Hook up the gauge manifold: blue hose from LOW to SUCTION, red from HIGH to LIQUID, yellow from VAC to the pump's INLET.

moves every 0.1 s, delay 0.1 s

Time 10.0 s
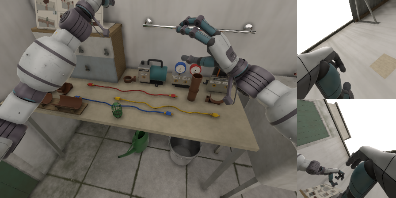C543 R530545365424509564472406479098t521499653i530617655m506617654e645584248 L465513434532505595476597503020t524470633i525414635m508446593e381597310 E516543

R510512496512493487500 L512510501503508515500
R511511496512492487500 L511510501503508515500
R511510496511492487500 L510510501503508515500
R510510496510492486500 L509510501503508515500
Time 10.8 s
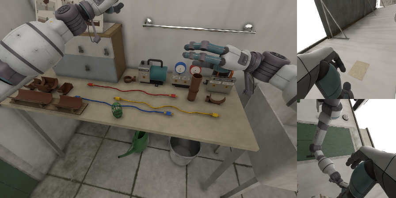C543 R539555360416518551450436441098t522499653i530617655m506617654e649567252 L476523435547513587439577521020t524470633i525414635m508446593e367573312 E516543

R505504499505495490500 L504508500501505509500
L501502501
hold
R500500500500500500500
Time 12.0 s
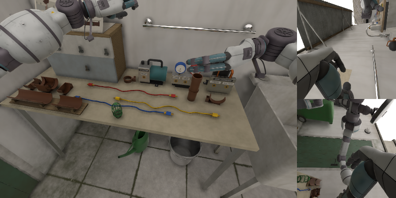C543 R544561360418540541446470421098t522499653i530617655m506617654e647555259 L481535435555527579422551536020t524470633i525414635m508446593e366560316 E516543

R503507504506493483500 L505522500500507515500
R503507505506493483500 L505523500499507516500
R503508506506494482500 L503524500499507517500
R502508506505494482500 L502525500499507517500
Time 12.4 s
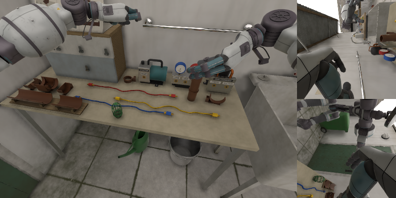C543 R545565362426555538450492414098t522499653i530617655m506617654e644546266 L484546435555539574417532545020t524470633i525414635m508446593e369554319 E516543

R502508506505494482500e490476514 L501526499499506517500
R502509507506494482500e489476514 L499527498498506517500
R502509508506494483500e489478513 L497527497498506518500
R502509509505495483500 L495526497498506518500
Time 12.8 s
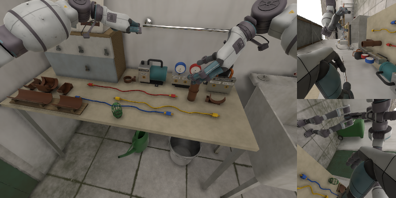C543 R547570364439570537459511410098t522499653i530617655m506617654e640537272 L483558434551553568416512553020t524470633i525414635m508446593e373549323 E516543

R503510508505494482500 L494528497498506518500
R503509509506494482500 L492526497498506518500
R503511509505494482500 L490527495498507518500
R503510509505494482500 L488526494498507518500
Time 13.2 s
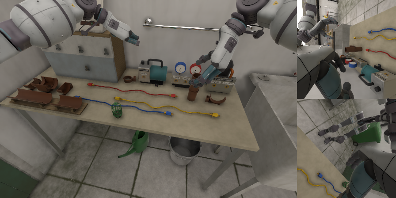C543 R549574368454580538472528408098t522499653i530617655m506617654e635529278 L480570432541566562421491561020t524470633i525414635m508446593e377544326 E516543

R504510510505493482500 L486525494497506518500
R504510510505493483500 L484526494497506519500
R505511510505493483500 L482525493497507519500
R504511509505493483500 L481523492497507518500
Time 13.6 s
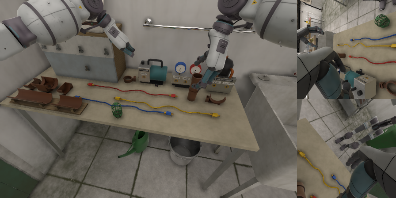C543 R551579372470586540488539408098t522499653i530617655m506617654e628522283 L474580430530576558431475568020t524470633i525414635m508446593e381541329 E516543

R504511509504492483500 L480522491497507518500e506490503
R504510510504492483500 L478522491496507518500
R505510510504491483500 L477521490495507517500
R505511509504491483500 L477521489495508517500
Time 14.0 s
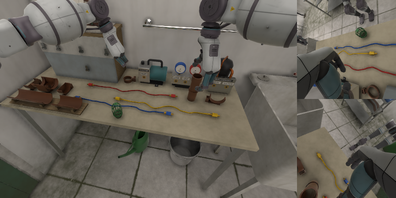C543 R554584377488589544512545412098t522499653i530617655m506617654e621518289 L463593426513585551450461577020t524470633i525414635m508446593e383538330 E516543

R504510510504491483500 L476519488495508517500
R504510509503491484500 L475518487494508517500
R503510509502490484500e479490512 L474517487494508516500
R503509509502490484500 L474516487494508516500
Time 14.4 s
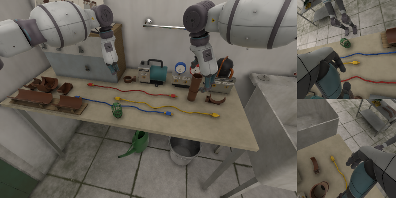C543 R557589381503588548536544417098t522499653i530617655m506617654e614515294 L452601420498590544470457585020t524470633i525414635m508446593e385537331 E516543

R502508509502490484500 L474514486493508516500
R502508509502490484500 L474512485492509515500
R502508509502490484500 L474512485491509515500
R501507509501490484500 L474511485491508515500
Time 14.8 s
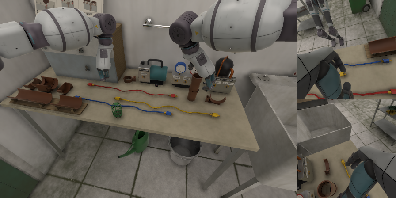C543 R559592386516584552557535426098t522499653i530617655m506617654e606511298 L439606414483591537491462592020t524470633i525414635m508446593e386537332 E516543

R499506509501489484500 L474509485491508514500e503498502
R499505509501489484500 L474508484490508514500e503492501
R499504508500490484500 L474507484490508513500e505483502
R498503508500490484500 L476504485490507513500e507479502
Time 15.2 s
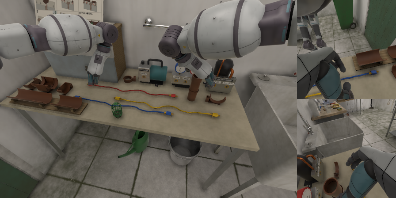C543 R560594390526578556575520437098t522499653i530617655m506617654e597509302 L427610407468590528510474596020t524470633i525414635m508446593e387535332 E516543

R497503507501491486500 L478503486491506511500e507482503
R497503506501493489500 L482503489492505509500e508487504
R498501505500494492500 L486501491493503507500e506490502
R498499504500496493500 L490499494495502506500e505495502
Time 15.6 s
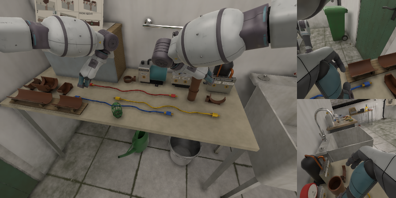C543 R559595393534572560585504447098t522499653i530617655m506617654e589508306 L417611402456588520522488597020t524470633i525414635m508446593e389528333 E516543

R499501501500498496500 L495500496497501504500e502501501
L498501498e500502500
hold
R500498501
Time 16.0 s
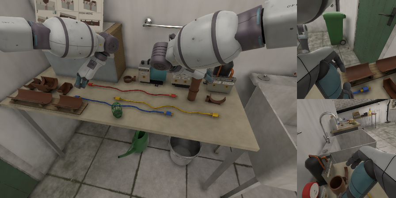C543 R559595394535571561586500450098t522499653i530617655m506617654e586508306 L415611400452586518523493597020t524470633i525414635m508446593e390527333 E516543

R500501501t500501500m500499500
R503510507t500504500i500497500m500495500
R506520513500499500500t500508500i500493500m500492500
R508524517t500510500i500490500m500490500
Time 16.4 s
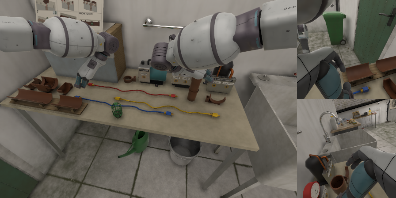C543 R560598396535571561586500450093t522501653i530616655m506614654e586509307 L415611400452586518523493597020t524470633i525414635m508446593e391527334 E516543

R509523518t500504500i500497500m500495500
R509519516t500503500i500497500m500496500e498521505 Le500500500
R507516513t500502500m500499500e504525503
R505509508t500516500i500489500m500494500e505517501
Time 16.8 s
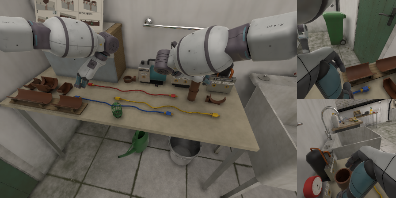C543 R563607403535571561587500450079t522508653i530609655m506607654e585517309 L415611400452586518523493597020t524470633i525414635m508446593e390527333 E516543

Rt500501500i500499500m500499500e503507500
R500499500501500499500t500501500i500499500m500499500
Rt500493500m500502500
Rt500500499i500499500m500498500
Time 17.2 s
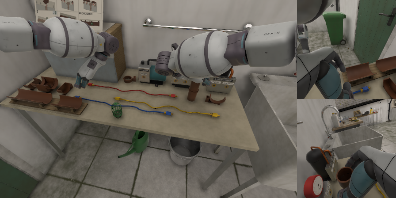C543 R564609405535571561587500450072t522513654i530605655m506605654e586522310 L415611400452586518523493597020t524470633i525414635m508446593e390527334 E516543

Rt500503500i500497500m500495500
hold
Rt500505500i500496500m500495500
Ri500496500m500495500
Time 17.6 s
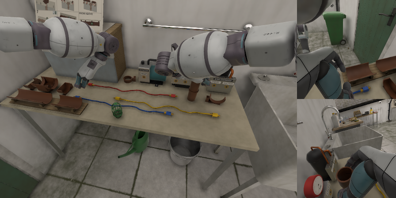C543 R564609405535570561587500450066t522515653i530603655m506600655e585522310 L415611400452586518523493597020t524470633i525414635m508446593e390527334 E516543

Rt500504500i500496500m500495500
Rt500504500i500495500m500495500
Ri500495500m500495500
Rt499504500i500494500m500495500
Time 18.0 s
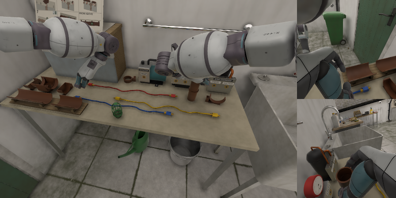C543 R564608405535570561587500450056t522519653i530598655m506595655e585522310 L415611400452586518523493597020t524470633i525414635m508446593e390527334 E516543

Rt499504500i500494500m500495500
Rt500499500i500494500m499500500
Rt500502500i500498500m500499500
Rt501509499i500495499m500497499
Rt501517498i500492498m500495499
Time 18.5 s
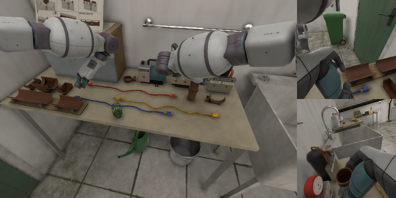C543 R564608405535570562587500450052t521519654i530592655m506592655e585522310 L415611400452586518523493597020t524470633i525414635m508446593e390527334 E516543

Rt501518497i500490498m500495498
R500497500t501518497i500488498m500493499
R499494499
R499487499
R499483500
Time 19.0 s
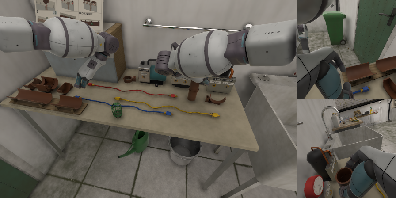C543 R564607404535570562587500450048t521522653i530592655m505590655e586521310 L415611400452586518523493597020t524470633i525414635m508446593e390527333 E516543

R500487500
R500495500
R500499500
hold
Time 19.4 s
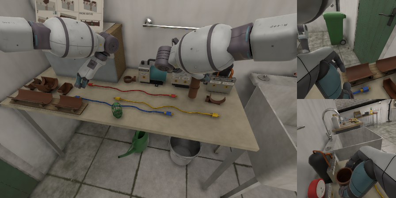C543 R564603404535571561587500450048t521522653i530592655m505590655e586519309 L415611400452586518523493597020t524470633i525414635m508446593e390527334 E516543

R501499499
R506493491
R514487482
R522482472
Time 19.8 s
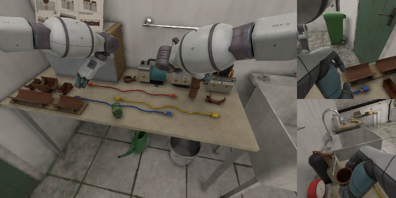C543 R564602404535570561587500450048t521522653i530592655m505590655e588517308 L415611400452586518523493597020t524470633i525414635m508446593e390527333 E516543

R527481465
R531482461
R533486459
R533491458
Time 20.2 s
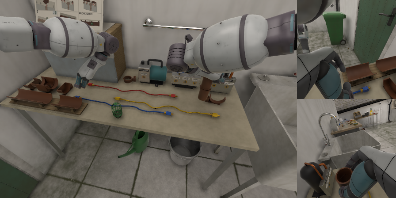C543 R576594389535570562587500451048t521522653i530592655m505590655e603509299 L415611400452586518523493597020t524470633i525414635m508446593e390527334 E516543

R533495457e538485469
R534499456499500500500e537489468
R535502456e536492467
R535507457
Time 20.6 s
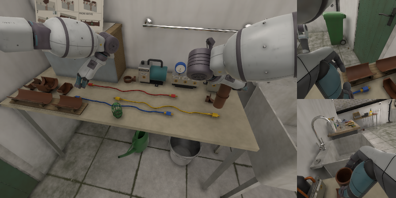C543 R590591371535570562587500451048t521522653i530592655m505590655e620503286 L415611400452586518523493597020t524470633i525414635m508446593e391527334 E516543

R533510458
R532515459
R530519461
R526522466
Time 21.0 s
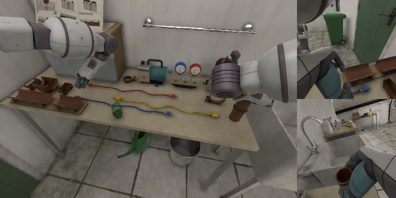C543 R604595352535570562587500451048t521522653i530592655m505590655e634503271 L415611400452586518523493597020t524470633i525414635m508446593e390527334 E516543

R520522473e516509483
R512520484e509509492
R506517492e502508500
R502514497
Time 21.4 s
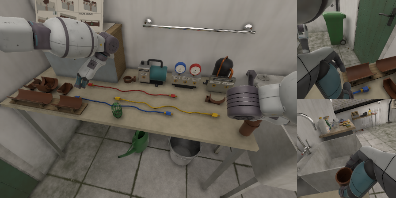C543 R613605341535570562587500451048t521522653i530592655m505590655e642508263 L415611400452586518523493597020t524470633i525414635m508446593e390527334 E516543

R500510499
R500506500
hold
hold
